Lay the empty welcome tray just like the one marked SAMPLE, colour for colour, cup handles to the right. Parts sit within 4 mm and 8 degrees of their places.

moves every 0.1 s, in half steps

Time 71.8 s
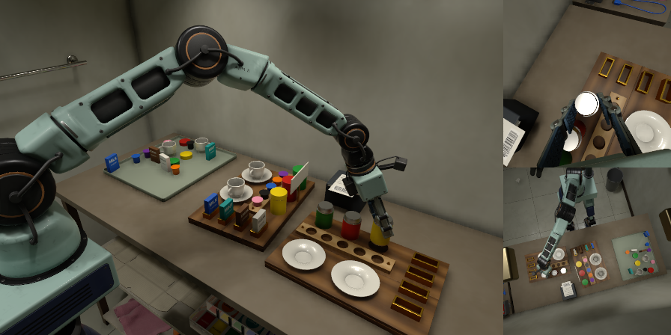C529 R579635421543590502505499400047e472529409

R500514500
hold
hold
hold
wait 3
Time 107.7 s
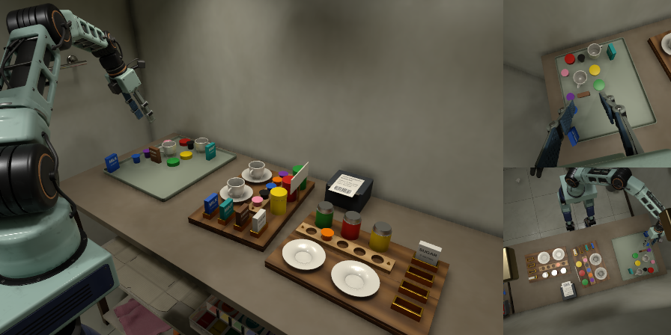C529 R398605546524593529580499440058e386521440

R501590543517500488500
R501596527512500492500
R501590514
R499578507504498498500
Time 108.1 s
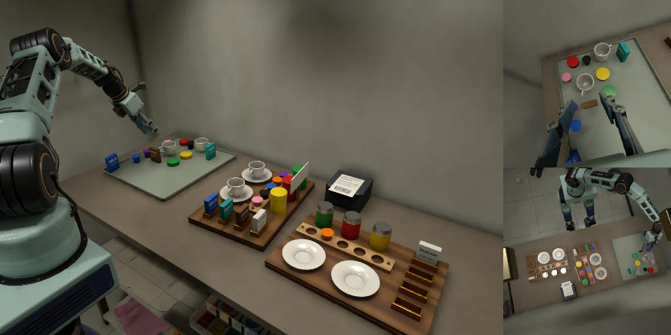C529 R398626554531587539580499440058e381533445

R502554504
R503536500
R501518498
hold
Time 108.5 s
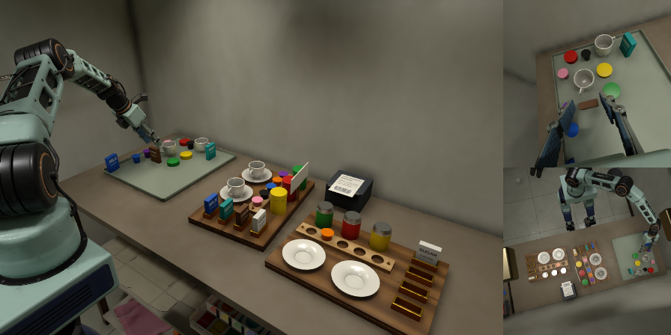C529 R398634555531586540580499440058e380537446

hold
hold
hold
R500512500
R502524501500498500500
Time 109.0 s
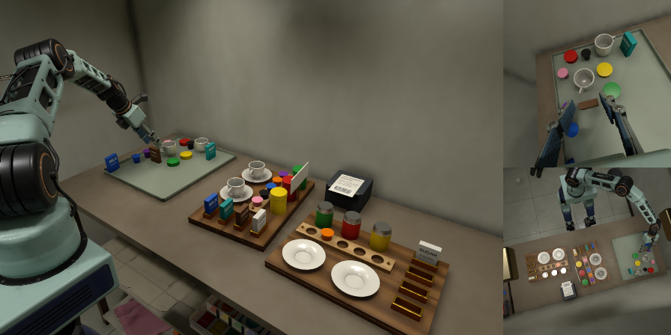C529 R398635554531586540580499440058e380538446

R503532500
R503534500
R500528500
R500518500
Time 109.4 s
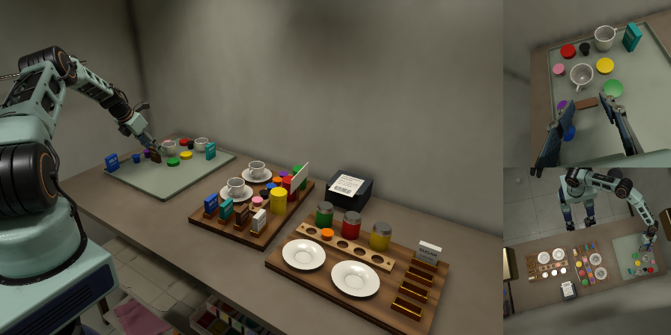C529 R399642554530586540581499441058e380542447

R500506500
R500504500
R500502500500500500487
hold
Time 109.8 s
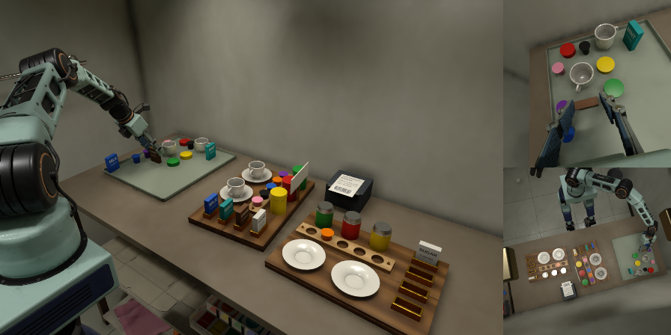C529 R399643555530586541581499441058e380543447

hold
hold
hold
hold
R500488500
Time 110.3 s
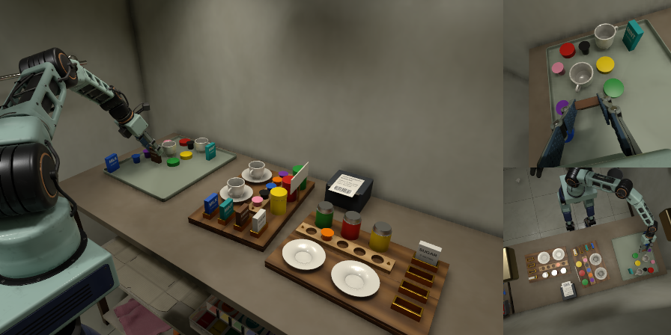C529 R399643554530586540581499441047e380543447

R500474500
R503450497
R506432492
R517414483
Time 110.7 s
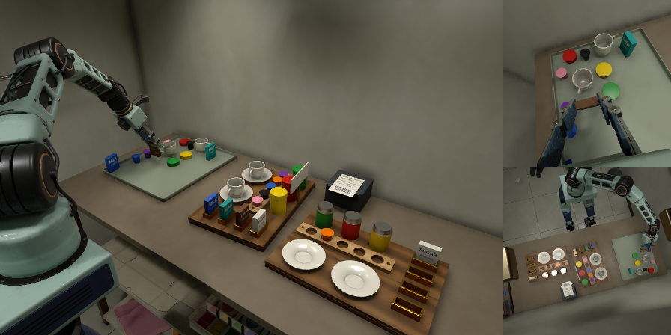C529 R399633554530586541581499441047e381535445

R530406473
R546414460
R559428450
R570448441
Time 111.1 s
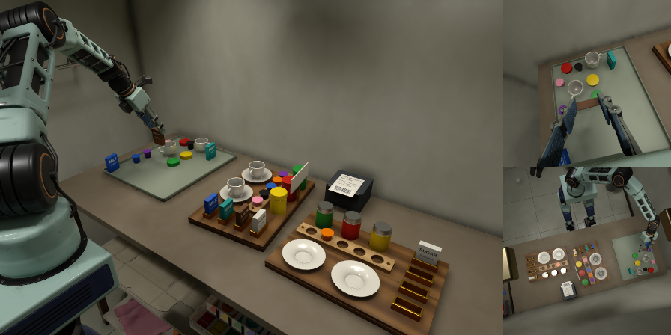C529 R409615546530586541581499441048e385516437

R577464434
R580482431
R584490429
R583496431
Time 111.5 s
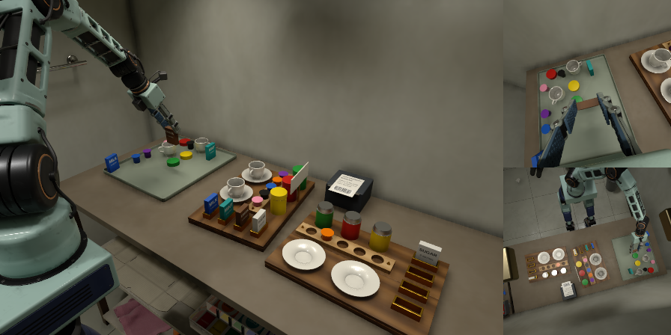C529 R426609531530586541581499441047e392502428

R586500431
R587500429
R583500431
R581500430
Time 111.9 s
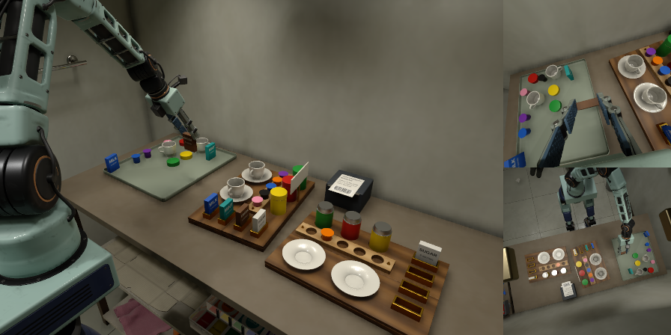C529 R445609515530586541581499441047e402495420

R583500431
R586498431
R584500429
R584500429
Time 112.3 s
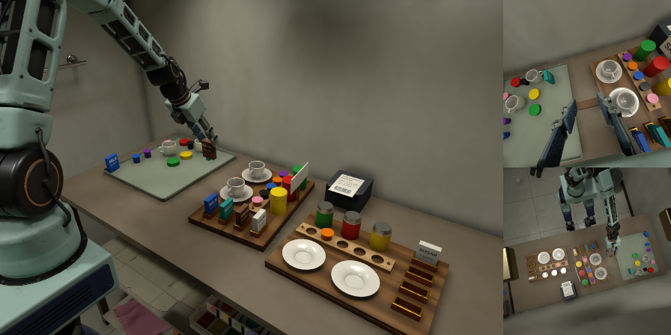C529 R463609500530586541581499441047e413489413

R583500431
R583500431
R583500431
R584498429
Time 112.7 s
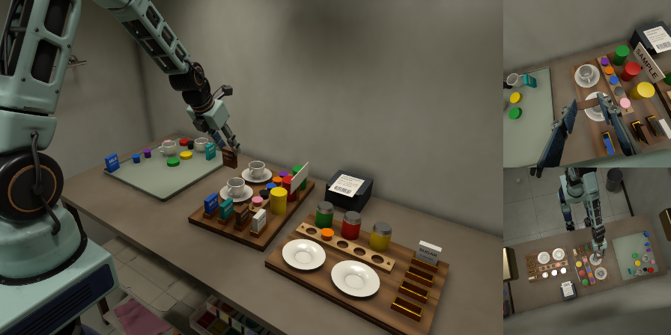C529 R481609485530586540581499441047e426487403

R586498431500502500500
R586500431
R585500428
R584500429
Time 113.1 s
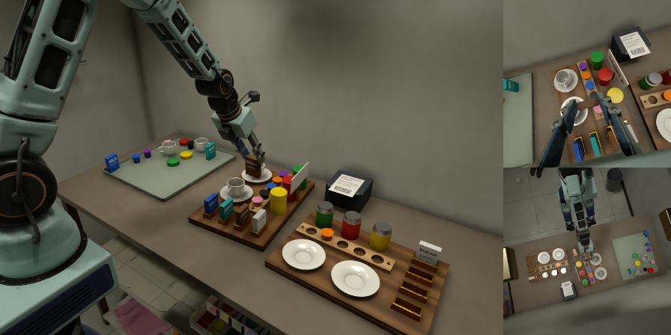C529 R499609469531586540580499440047e439486392

R587500429
R586500431
R585500428
R583500431
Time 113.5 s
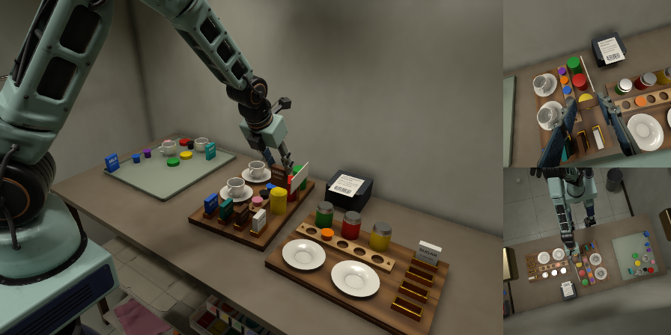C529 R517609454530586540580499440047e451489378

R586500431
R584500429
R584500429
R586498431e543532442
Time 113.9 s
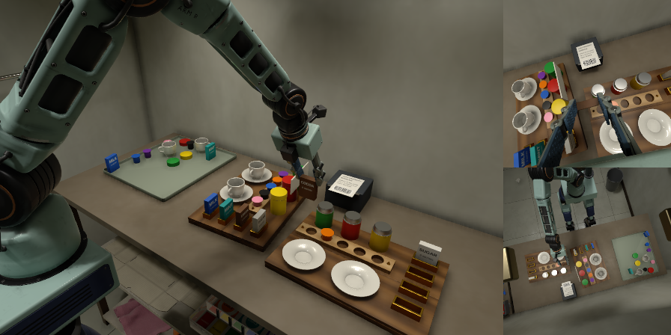C529 R536609438530586540580499440047e461494366

R586500431e540536445
R584500429e538538451
R582498432e536538457
R584498432e535542461
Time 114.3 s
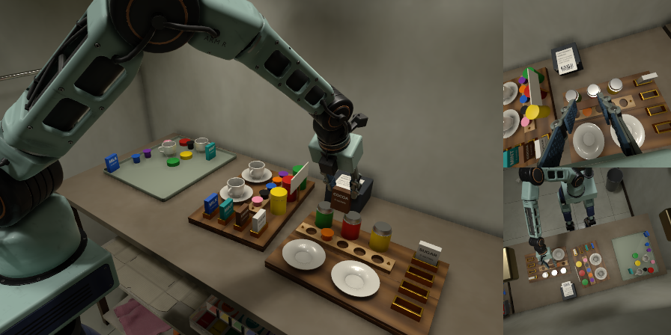C529 R554609423530587540580500440047e469503354

R586500431e534546465
R584504432e534550471
R586506431e537556474
R584514432e538564479
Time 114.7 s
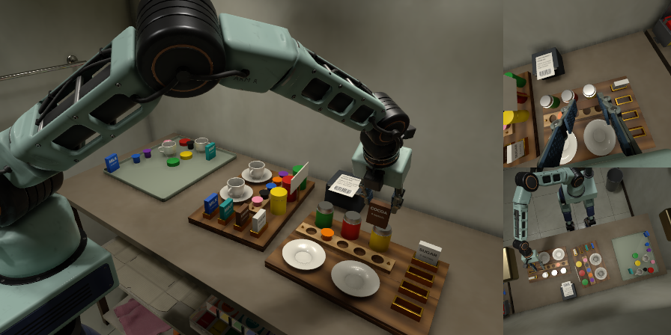C529 R573610407530587540580500440047e477514348

R582524435e540572486
R576544439e540582492
R566554448e535582498
R538538469e518550500
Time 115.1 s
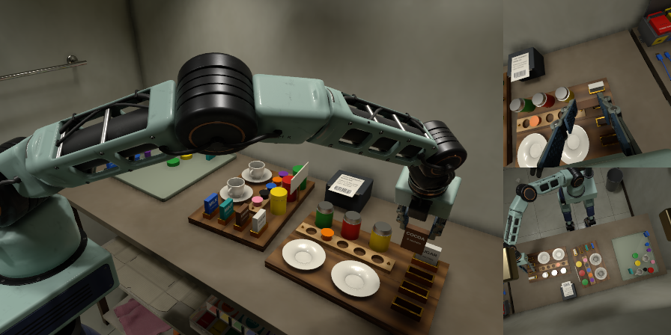C529 R588619394530587540580500440047e486532346

Re506514499
hold
hold
hold
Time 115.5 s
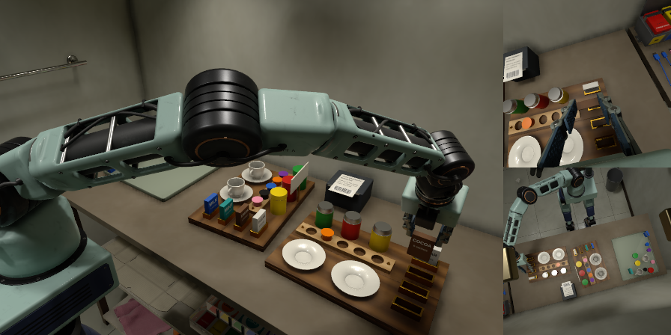C529 R590620392531587539580499440047e486534346

hold
hold
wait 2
R508530494
R517558488
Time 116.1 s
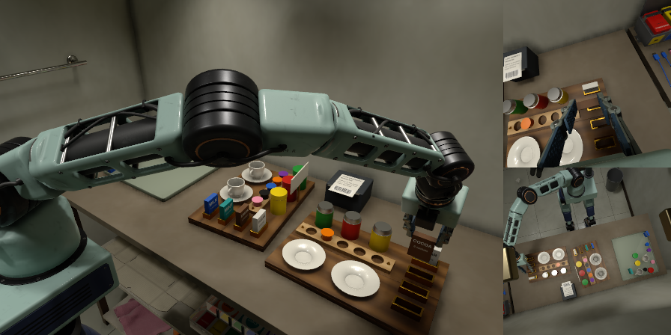C529 R591622392531587539580499440047e487535346

R515560491
R507536495
R500514497
R501504498
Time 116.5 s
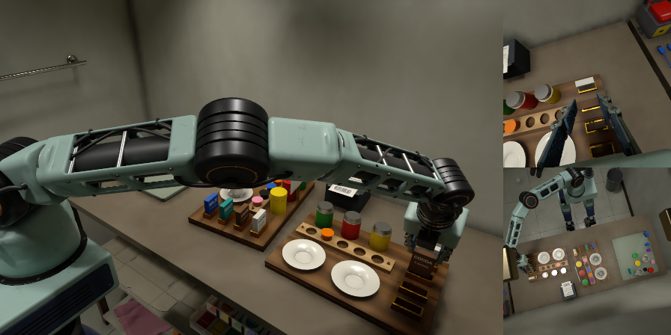C529 R592631391530587539580499440047e489543346

hold
hold
hold
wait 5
R500494500
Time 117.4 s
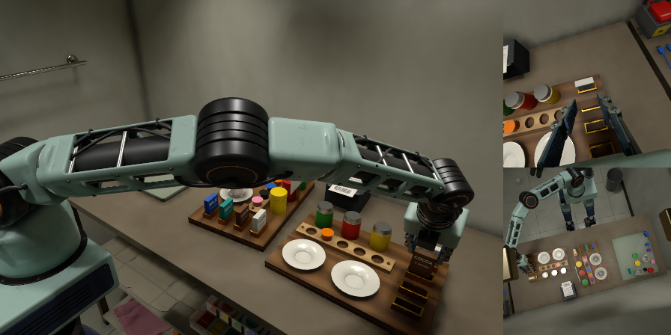C529 R592631391531587539580499440047e489542346

R500490500499500502500
R503492500495500503500
R507496501492502506500
hold
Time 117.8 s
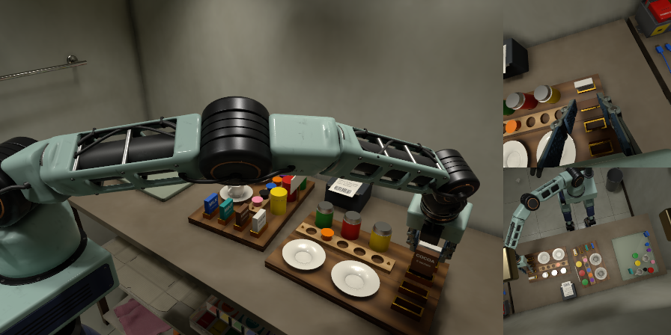C529 R593630391528589536579499439047e490543350

hold
hold
hold
hold
R500506500
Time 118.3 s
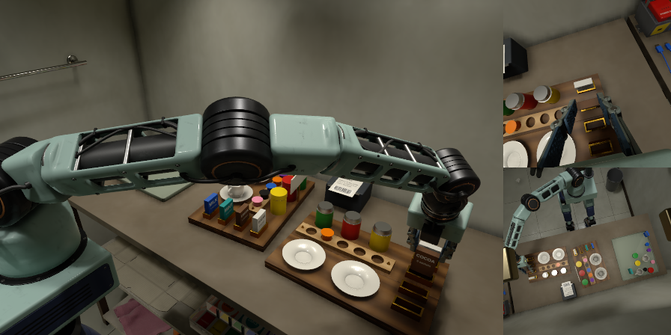C529 R593630391528589536579499439047e490544350

R499514502
R499524502
R500528500
R501522498
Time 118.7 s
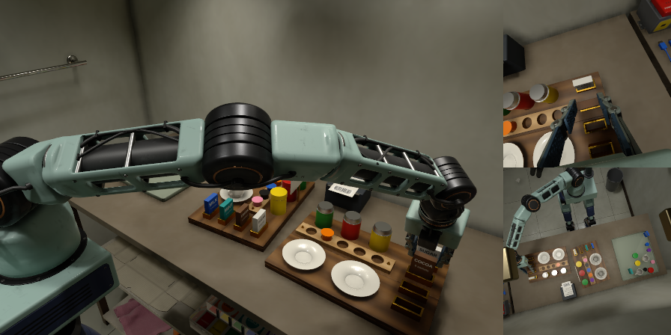C529 R593634391528589536579499439047e491546350

R500512500
R500506500
R500502500
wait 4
R500502500
hold
hold
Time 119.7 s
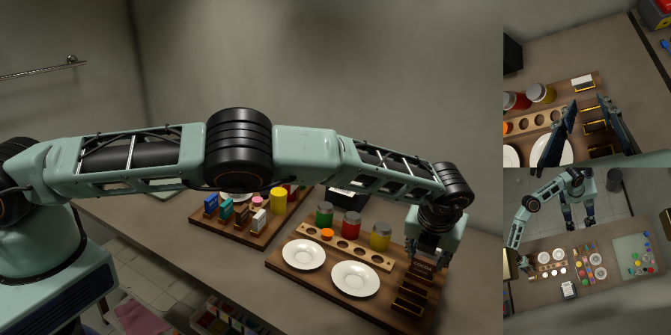C529 R593636391528589536579499439047e491547350

R500504500500500500508
hold
hold
R500498500
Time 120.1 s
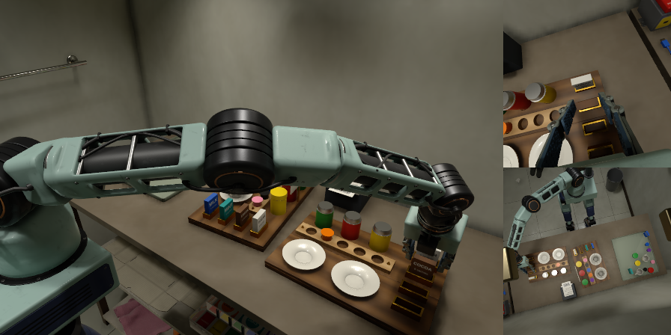C529 R593637391528589536579499439055e491547350

R500496500
R500492500
R500482500
R499468502
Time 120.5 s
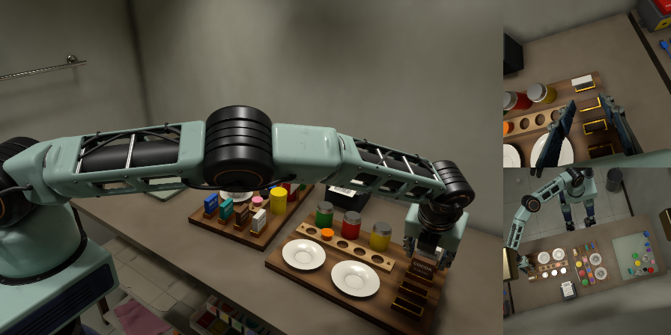C529 R593635391528589536579499439055e491546350

R494450508
R486428517
R473418530
R459422547
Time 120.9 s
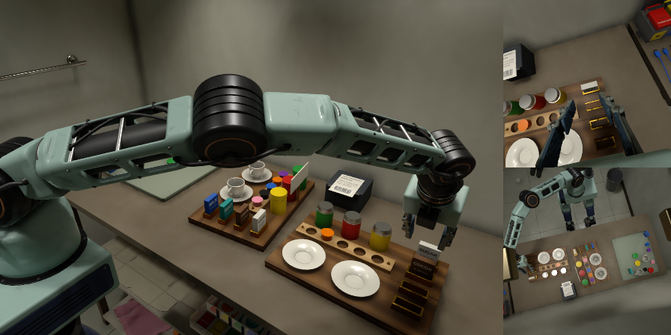C529 R590621394529589536579499439055e487534350

R446434562500498500471
R437452573
R434470577503498500500e469438513
R433484582503498500500e472450516
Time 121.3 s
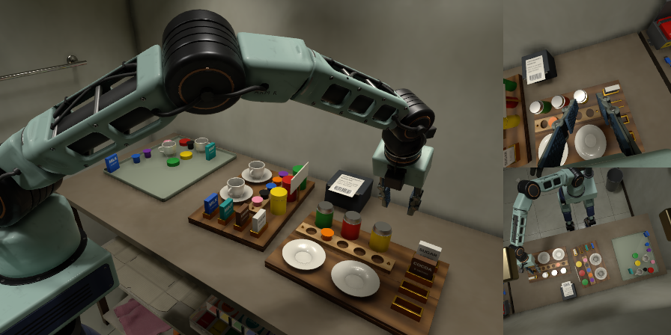C529 R578609410529588537580499440038e480518353

R432492579
R430496582502498501500
R430500582503496500500
R430502582
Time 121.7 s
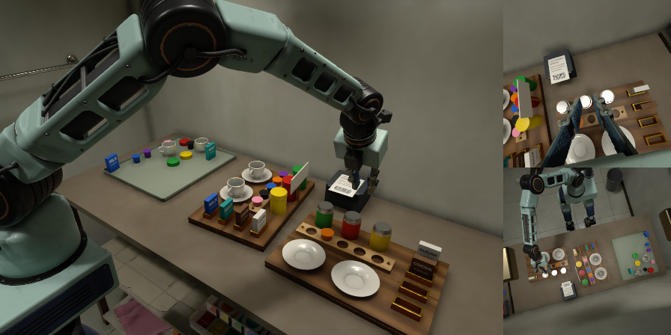C529 R563608428529588538581499441026e474508360

R431500581
R430500585501498498500
R431500581
R430500582503498500500
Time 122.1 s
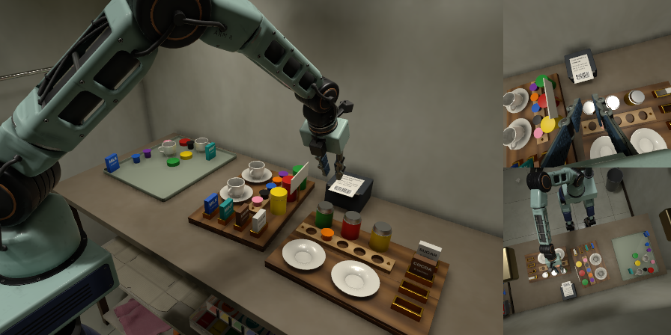C529 R548608446530587539581499442026e468502370

R433500582
R430500582
R430500582501498498500
R431498583
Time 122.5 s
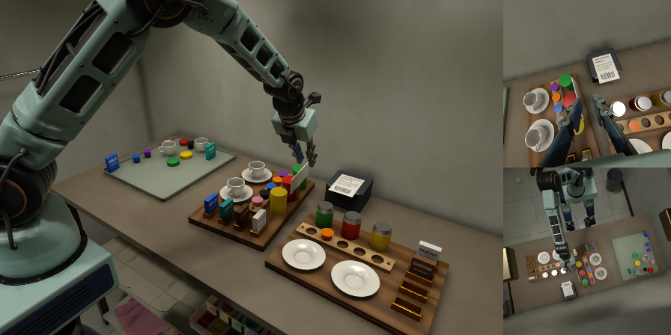C529 R535608462530586541582499442026e462498382

R432500579503498500500
R431500581
R430500582501498498500
R431500583501498498500
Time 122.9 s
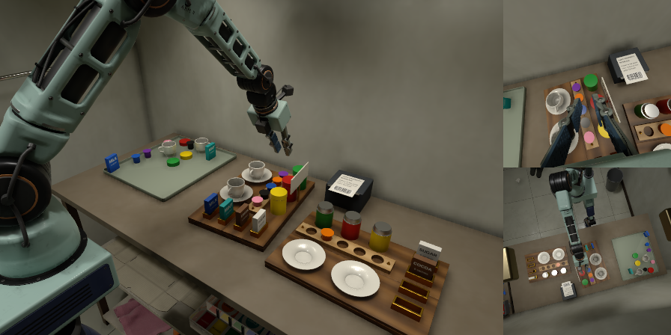C529 R518608482530585543583499444026e454496395

R431500583
R434500580501498498500
R430500582
R430500582503498500500
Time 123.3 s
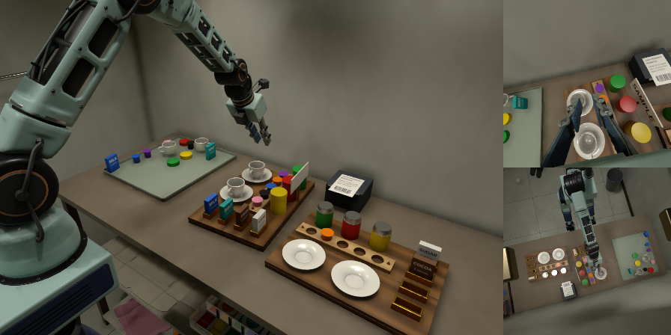C529 R503608500530585544583499445026e444497408

R430498585
R433498582501498498500
R430500582503498497500
R430500582e462524546
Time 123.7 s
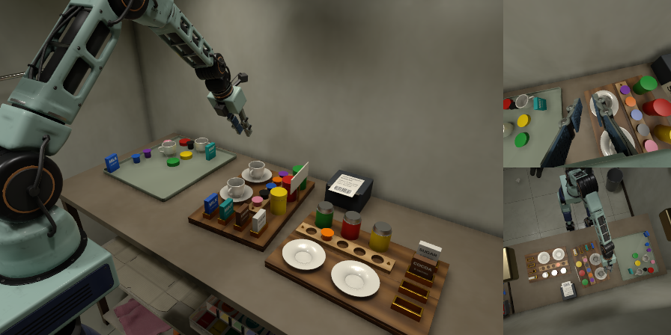C529 R488608519530584545584499446026e434501420

R431500581e466528544
R433500585503498500500e462532546
R431502583
R433508582504498498500
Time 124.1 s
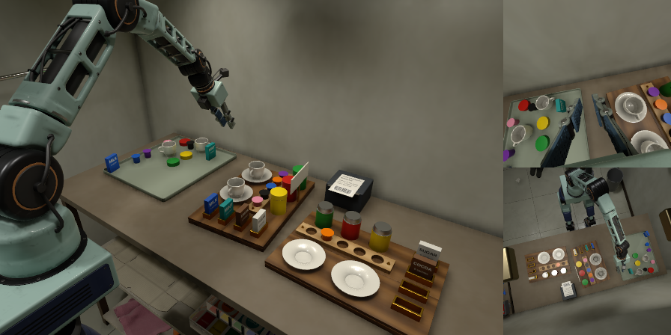C529 R473608537530583546585499447026e427509430

R434518580
R432530579
R442546571501498498500
R452566559
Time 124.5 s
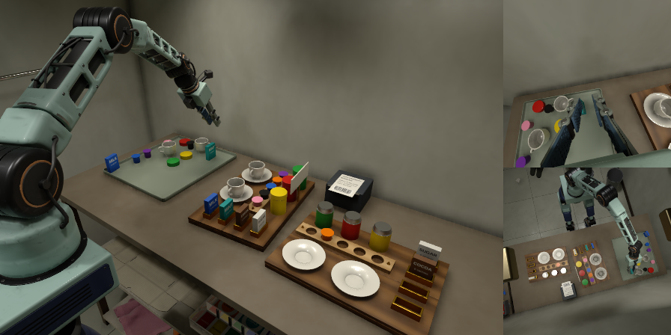C529 R459614554530583548585499448026e419522441

R464578543503498500500
R480580525
R494558511
R499526502
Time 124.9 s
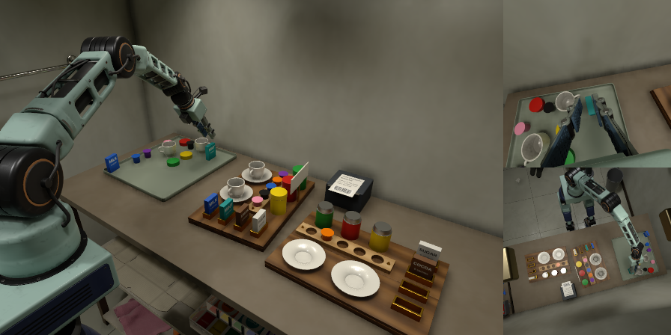C529 R453630560530582548586499448026e416536447

R500506500
hold
hold
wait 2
R503498500
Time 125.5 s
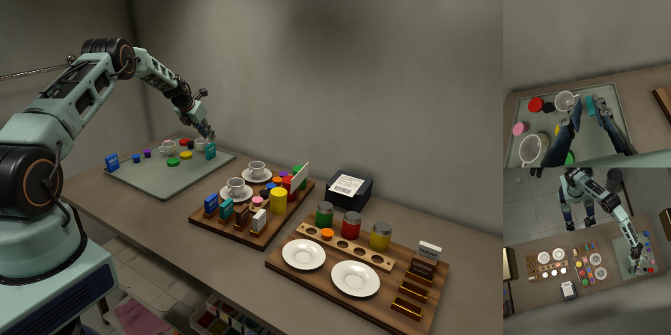C529 R453631560530582549586499448026e416536447

hold
R500498500
hold
hold
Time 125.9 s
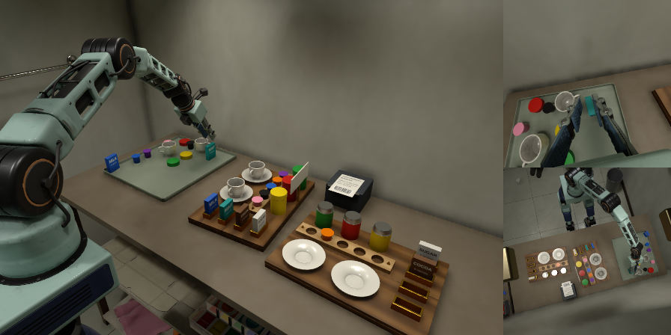C529 R453631560530582549586499448026e416536447

R500512500
R500524500
R500520500
hold
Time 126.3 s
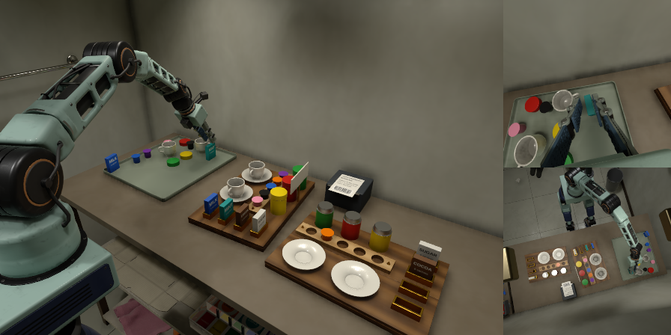C529 R453634560530582549586499448026e416538448

hold
hold
hold
R500512500
R502526501501498498500
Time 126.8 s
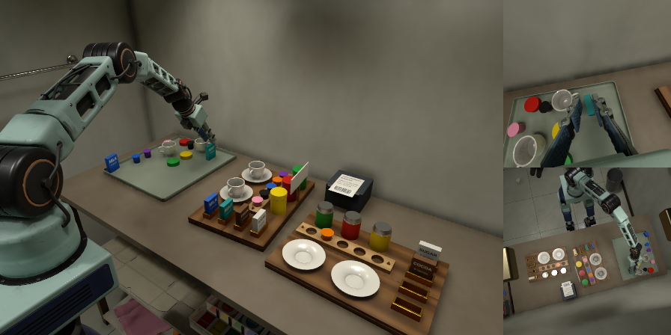C529 R453636560530582549586499449026e416538448

R502536501
R501536498
R500530500
R500518500
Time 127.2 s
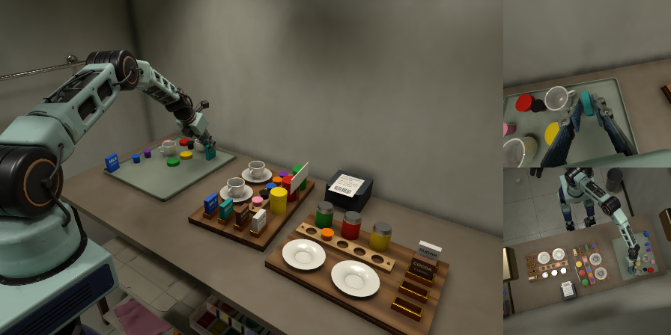C529 R454642560530581550586499449026e416543449

R500508500
R500504500
hold
hold
R500500500500500500488
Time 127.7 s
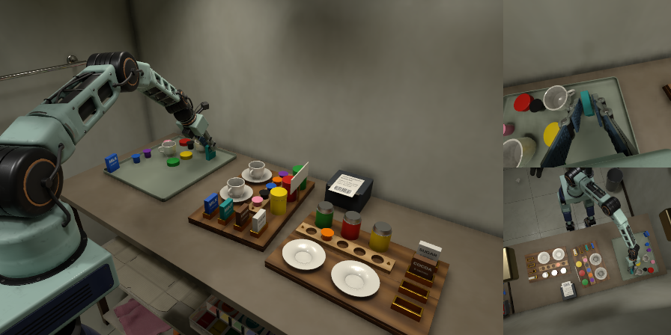C529 R454643560530581550586499449026e416544450

hold
hold
hold
hold
hold
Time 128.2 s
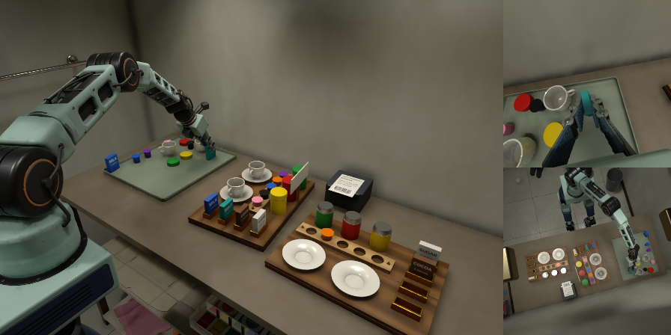C529 R454643560530581550586499449016e416544450

R498488499
R498474499
R500450500
R500430500
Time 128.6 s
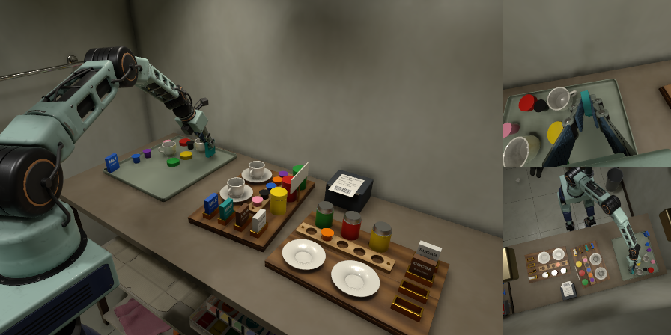C529 R454638560530581550586499449016e416540449

R502410494
R507398488499504502500
R516396477499506502500
R526404465500510500500
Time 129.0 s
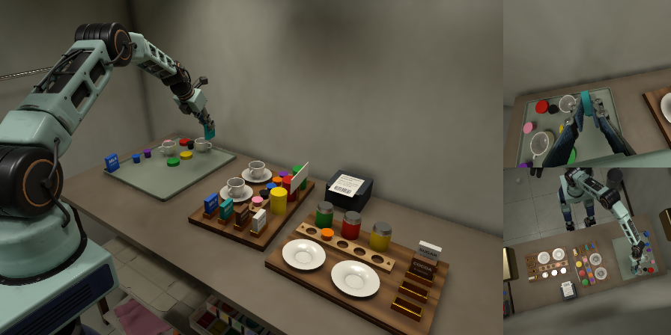C529 R455617557531582549585499447016e416526443

R538416448500514500500
R546432437500518500500
R555450426499520502500
R559466419497522500500
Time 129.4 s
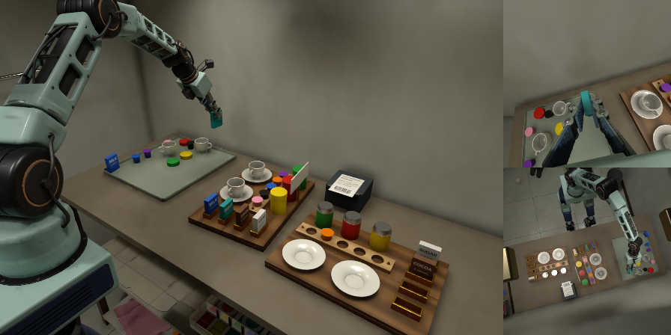C529 R465602544536581545578500437016e416510434

R566480414498524499500e505454463
R564492416498524499500e504462467
R566498414499524502500
R566500414500526500500
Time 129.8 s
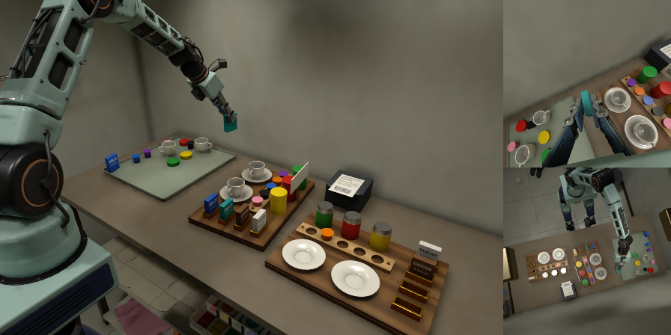C529 R479599525544582538566500425016e417501426

R565502411498526499500
R564502413497524500500
R567500413499524502500
R565500411500524500500
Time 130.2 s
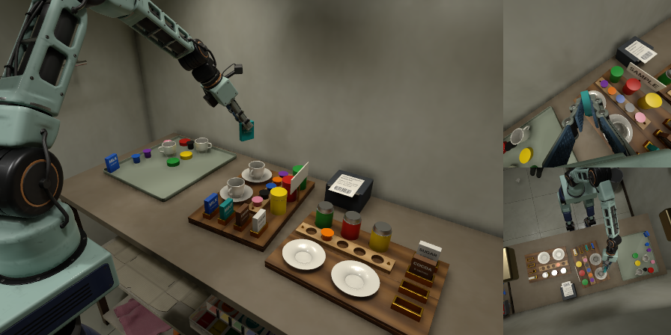C529 R493599506550582529551500414016e418497421

R564500413498524499500
R564500413498526499500
R566500414500526500500
R565500411497524500500
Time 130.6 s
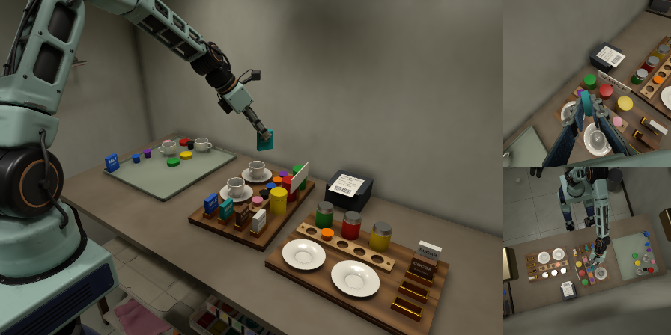C529 R507599487554582520534500406016e419494418

R565500411497524500500
R564500413500524500500
R564500413500524500500
R564500413498524499500
